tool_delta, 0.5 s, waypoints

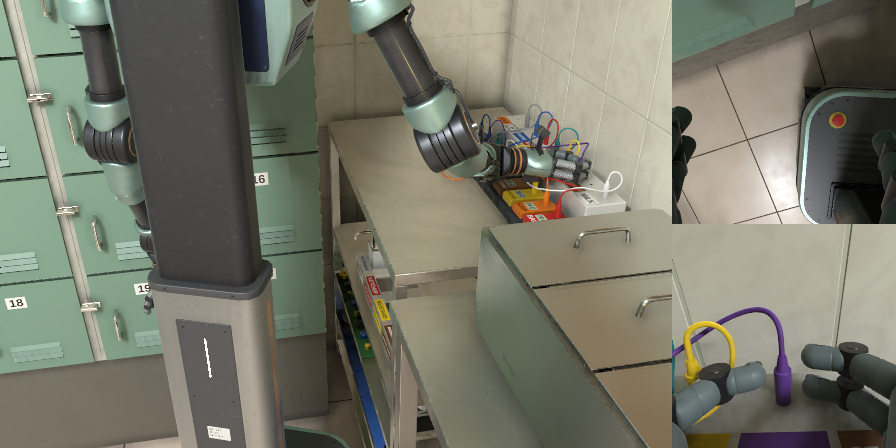R 531 650 1407, 98 12 16, 17 -2 -99, 23, tips 0 -20 129, 12 19 131, -12 19 130. L -430 1033 1416, 0 99 15, 98 3 -22, 126, tips 0 75 145, 12 -74 147, -12 -74 147. Base. Camera 1641, -1 49 87, 100 3 0

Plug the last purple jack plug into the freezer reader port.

R512501473501500500498t500500500i500499500m500499500 L500500500 B500500500
